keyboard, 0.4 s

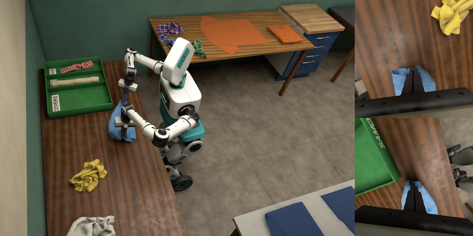R -206 1489 1444, -18 97 -14, 97 15 -21, 1. L -177 1513 1144, -12 99 -4, -97 -13 -22, 2. Base. Camera 1606, 9 74 66, 99 -12 0

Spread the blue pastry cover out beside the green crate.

R> a6 r33 s7 i1 e4 j4 x1 L> d2 r41 s2 k1 q1 j4 x2
